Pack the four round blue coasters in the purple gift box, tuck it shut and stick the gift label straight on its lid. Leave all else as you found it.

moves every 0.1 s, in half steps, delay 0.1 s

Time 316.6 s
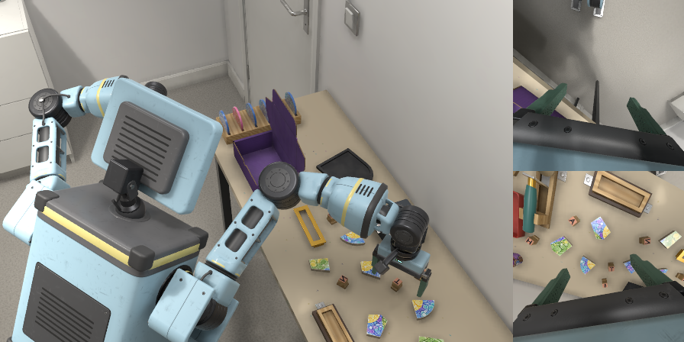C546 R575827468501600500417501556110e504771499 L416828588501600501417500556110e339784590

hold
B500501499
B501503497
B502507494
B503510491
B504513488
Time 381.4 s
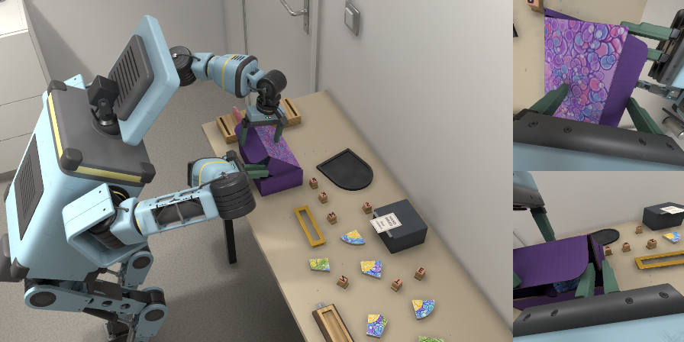C546 R492841580588533535537499407015e474782503 L488836606480598493408479466105e428786641

R519496440489500526500 L504526502504500488494
R555482431493500519500e489510367 L507526504504500488500
R584470431492498507500e481522365 L510522503505500491493
R601470430473488491500e468498390 L513516505504498493500
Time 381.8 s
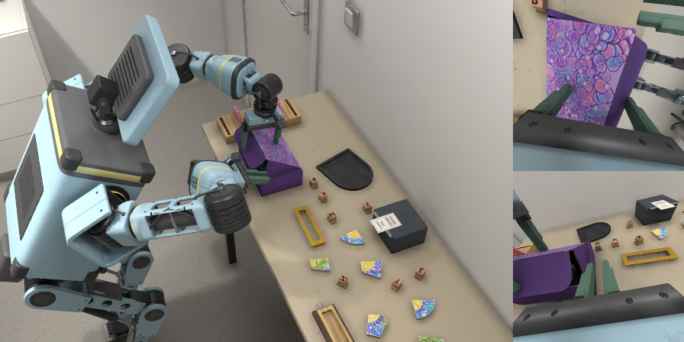C546 R496839569583545533538499407015e472781485 L489839606488599495407487466098e427786644

R599474433452474480519e464490412 L511514505502500492492
R595482436440468476500e471518420 L508510506501500494500
R595490436437468475500e478540428 L506510505503500495492
R596496434437468475500e482550439 L511510505503500495500
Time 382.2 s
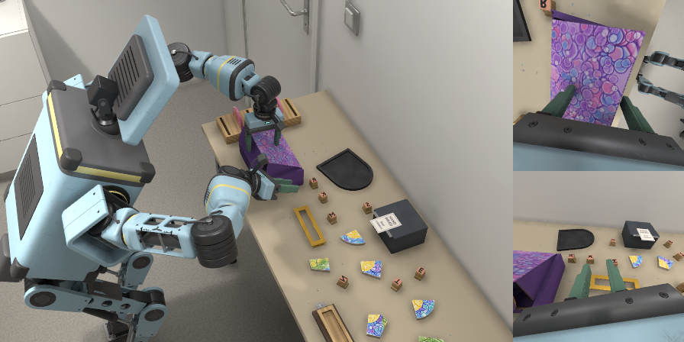C546 R519833553583546532551462423034e464785461 L491841607494600497407494465078e427786646

R596496434437468475500e481542448 L509510505502500496493
R597496433437466475500e481522461 L507510504503500495500
R594496433438466473500e486512475 L504510502504500493500
R597502437438466473500e495512488 L503512504505500489500
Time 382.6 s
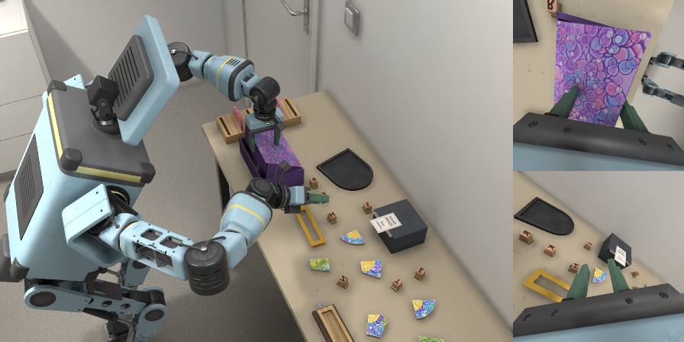C546 R537832540583546531555429457034e461790454 L492842607498600499406498465070e426786646

R600514443435466474500e504524500 L499516502507500481500e487482521
R600540461446472479500e520532519 L496520500509498478500
R591570488463480485500e536532545 L490522497509498478500
R563566505480488490500e530524542 L492520498506500483500
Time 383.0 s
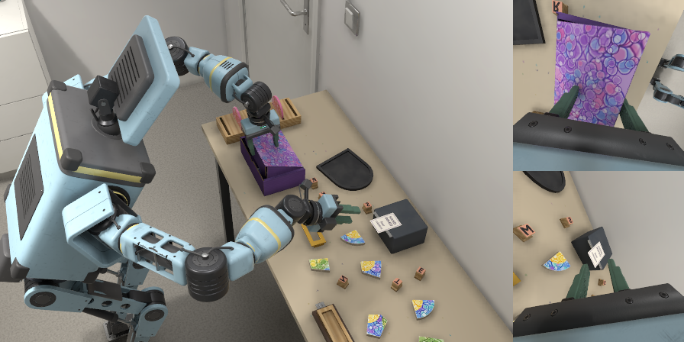C546 R560837527584545531544411508034e464796456 L492845607513599505407514465070e423781651

R526534506491496495500e517514524
hold
hold
hold
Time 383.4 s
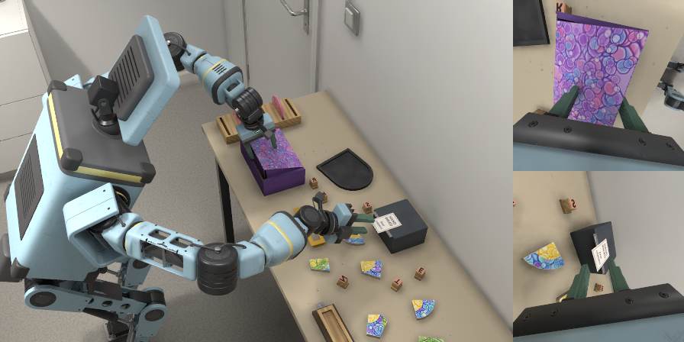C546 R566844527584544531541410516034e466798459 L491847607520598507408521465070e422781652

R499502502
L496504500500500504503
L488504496496500512500
L485506495494500517504
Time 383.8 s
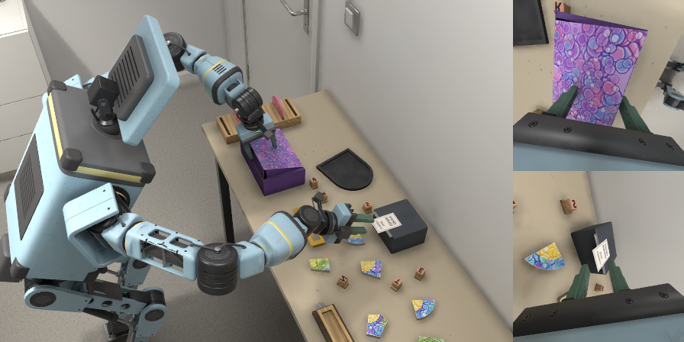C546 R566844528584544531541410515034e466798459 L491847607518598507408519465075e422781652

L481510493492500521500
L481514493492500521500
L483516494494500517500
L488518494494502512500
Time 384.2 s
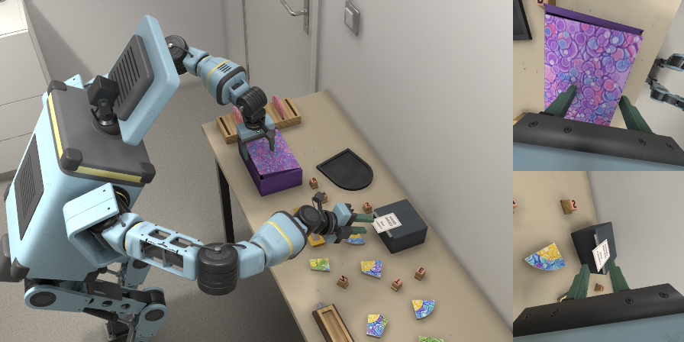C546 R566844528584544531541410515034e466798459 L487848605505600502407505464078e424784652

L493518496
L495516497497500505500
L496514498
hold
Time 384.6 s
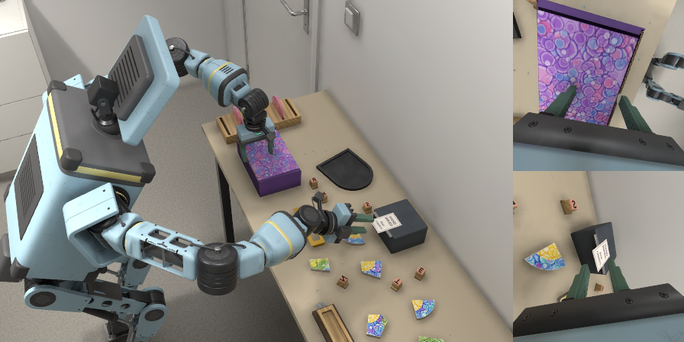C546 R565844528584544531541410515034e466798459 L487850605503600500406503465078e424785652

L496516498
hold
hold
R519508507500498500500 L499470506
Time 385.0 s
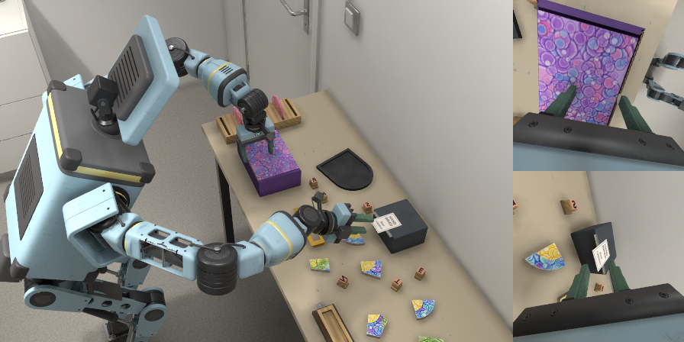C546 R565844528584544531541410515034e466798459 L487850605504600501406504465078e424785652

R535514515 L503428517499500506460
R537514516 L516420548498498504460
R529514513500500500490 L524446577499498502460
R521512508 L532470597499500502460
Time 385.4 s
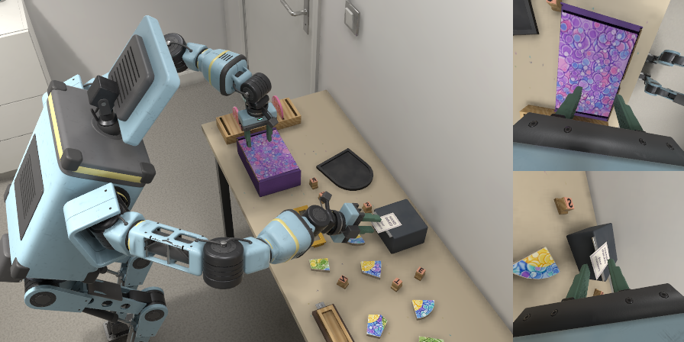C546 R572847530584544532541410516034e469799464 L489838612501600500407501464051e423782652

R512508506 L534484596499500502460
L522494563500500500471
R502500501
hold
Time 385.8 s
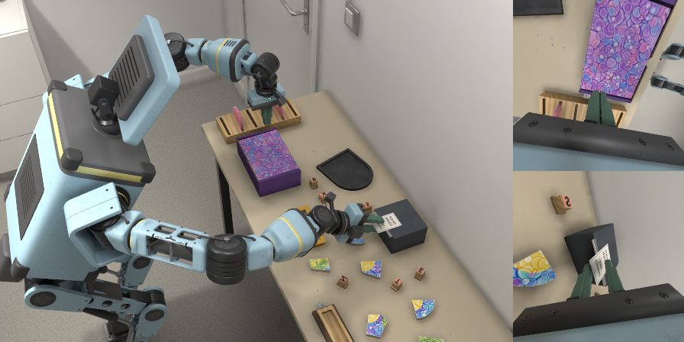C546 R574848531584544532541410516024e471800468 L494835628500600500407500464000e422783655

R501500498500500500476
R500500500
hold
hold
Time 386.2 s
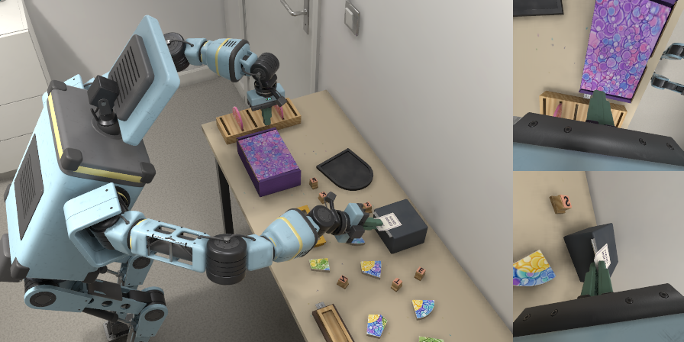C546 R574847531584544532541410515000e471800468 L494835628501600500407501464000e422783655

L500500500
hold
hold
hold
hold
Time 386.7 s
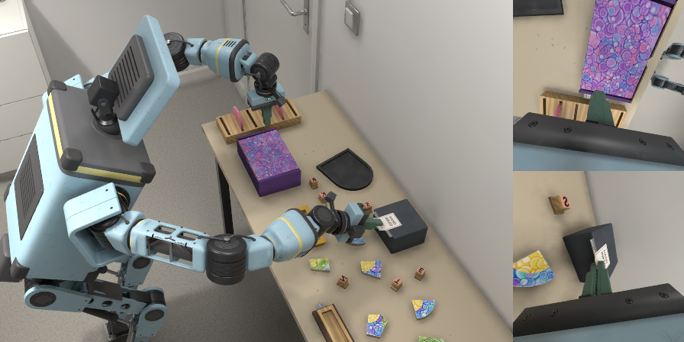C546 R574847531584544532541410515000e471800468 L494835628501600500407501464000e422783655

hold
R496488498
R490470497
R468444502
R445432510
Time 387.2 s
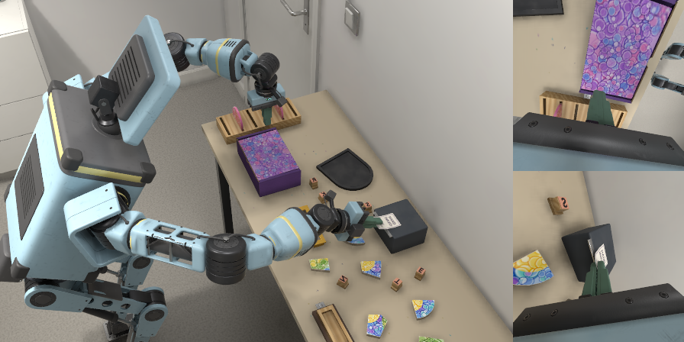C546 R574845531584544532541410515000e470799467 L494835628500600500407500464000e422783655

R431452535
R425484560
R424502576501500498500
R423504577
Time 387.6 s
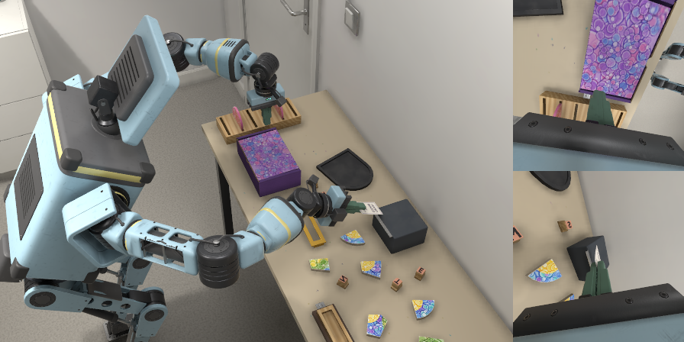C546 R560835538584544532541410516000e467794462 L494835628501600500407501464000e422783655

R423506577
R423504577e516492539
R423506577 Le502494496
R423504577
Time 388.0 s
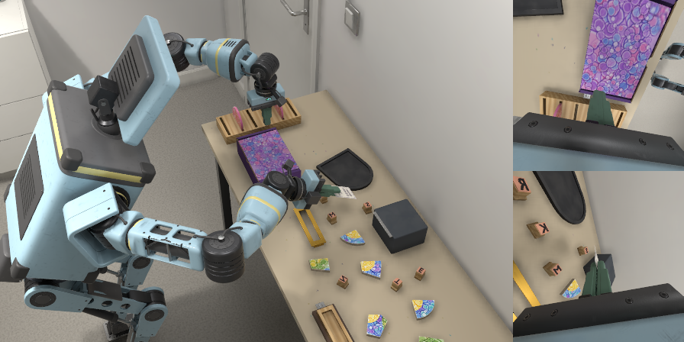C546 R544836555584544532541410515000e470795468 L494835628501600500407501464000e422783655

R423504577501500498500
R423506577e518492567 L500504500
R423504577e515484577 L504506496
R423504577e513492581 L510510489
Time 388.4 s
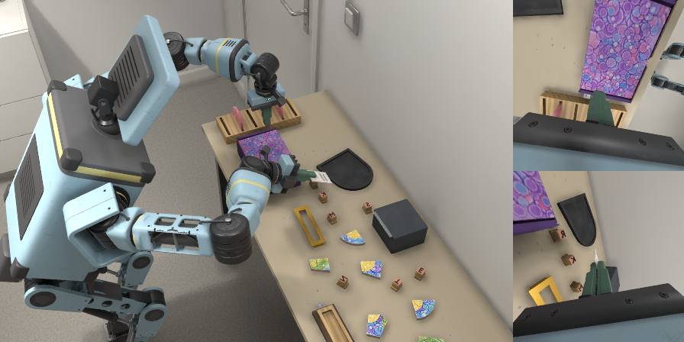C546 R527838572584543532540410515000e474794480 L494835628500600500407500464000e421782655

R423506577500498500500e509498583 L514514485
R424506576e505500588 L515518488
R424504576501500498500e500498594 L515516488
R423504577 L515512488
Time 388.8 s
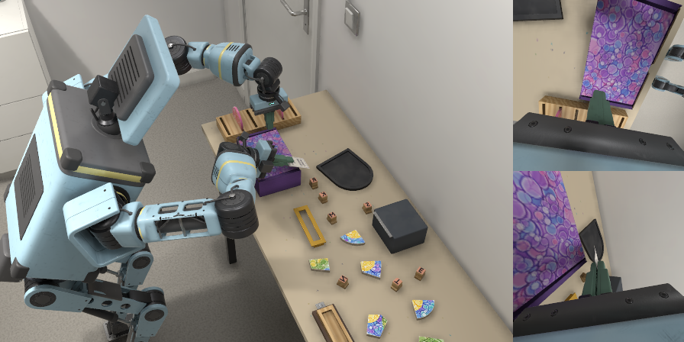C546 R511838589584543533540410516000e477792498 L497838625500600500407500464000e424784652

R423504577 L513514487
R428504571 L511514488
R455502544 L508508493
R484502514
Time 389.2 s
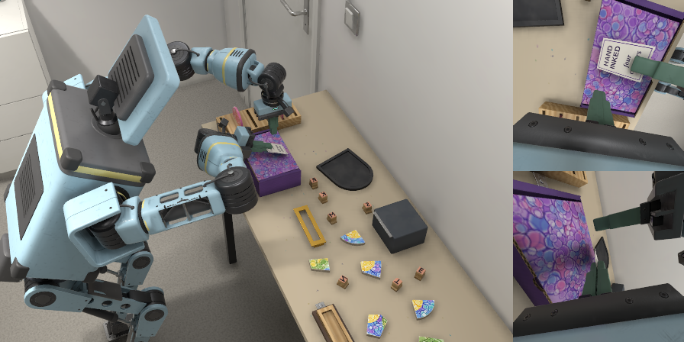C546 R495839606585542532540409515000e475794519 L500841622500600500407500464000e426787648

R500500500
hold
R500502500 L499500497
R492518498500502500500 L499500479
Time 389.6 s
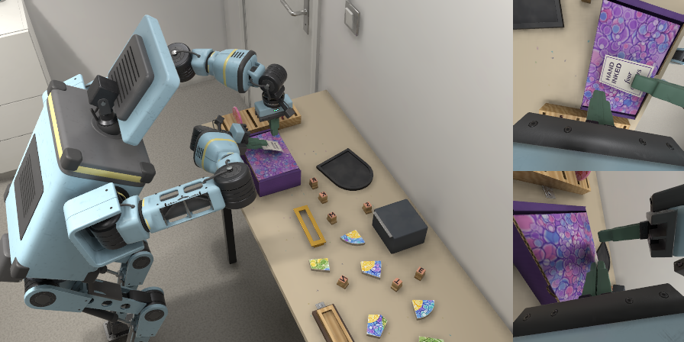C546 R493839608585542532540409515000e474794521 L500841622500600500407501464000e426787647

R485532495500504500500 L498502459
R485536495 L498510452
R488530496 L498518456499502502500
R495518497 L500532469
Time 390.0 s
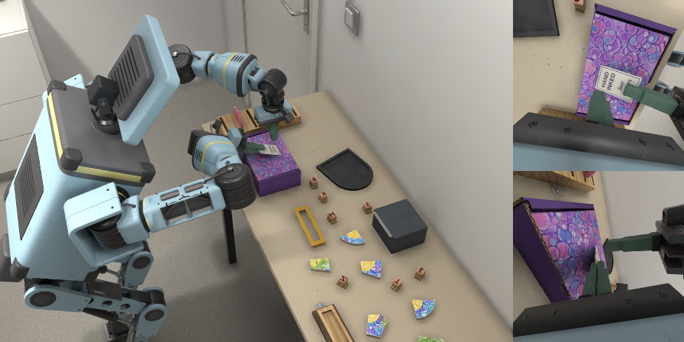C546 R490845607585542531540409515000e474797523 L500842615501600500407501464000e427787644

R498506499 L503542481
L501536494
L500522500
L499512502
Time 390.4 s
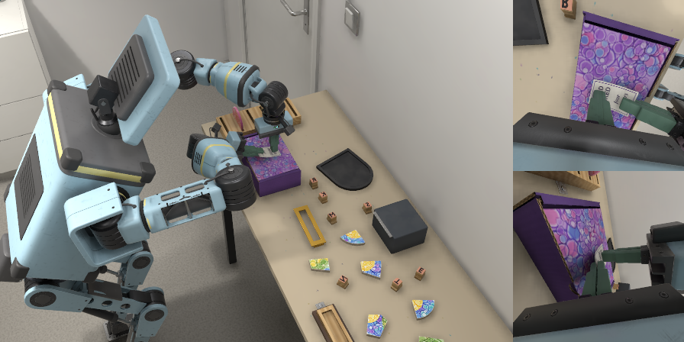C546 R490847606585542531540409515000e474799524 L500849611500600500406500465000e429791642

L501512503
hold
hold
R498500499500502500510
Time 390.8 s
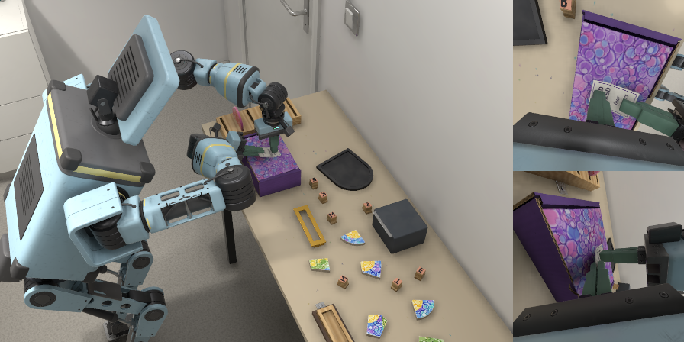C546 R490847607585542531540409515000e474799524 L500850611500600500406500465000e429791642

R498500499500502500508
R498500499500500500500
hold
R488500496e497486505
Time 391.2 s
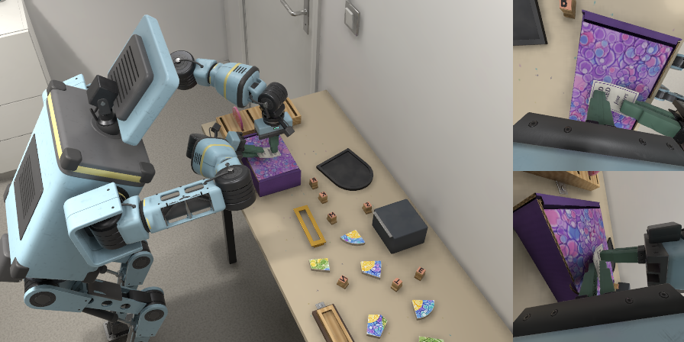C546 R489847606585542531540409514007e474799524 L500850611500600500406500465000e429791642

R468500488e491470513 L500508500e501500498
R447500480e486458522 Le501498498
R432500475e480450530
R437516475500500500497e477460537
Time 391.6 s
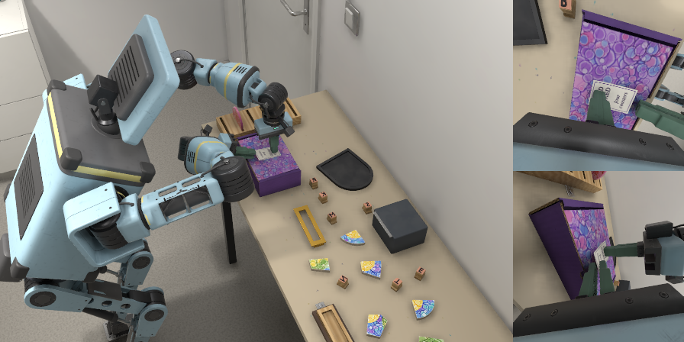C546 R479847603585542531540409514006e472791529 L500850611500600500406500465000e429791642

R459536484e477478540
R488546496e486500531
R513544505e496516516
R520532505 L494508499
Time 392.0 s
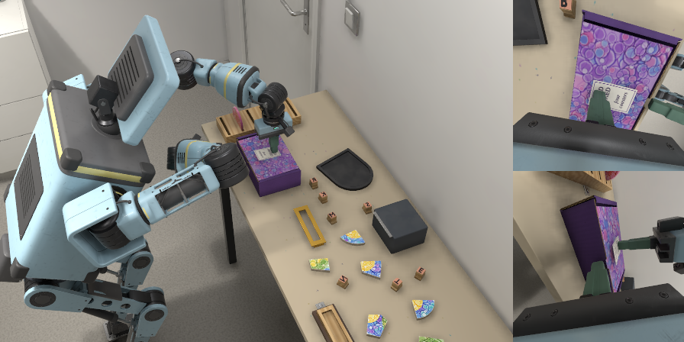C546 R474854601585542531539409514000e469789534 L500850611500600500406500465000e429791642

R512514504 L480508495
L468508488
L461508485
L461510485
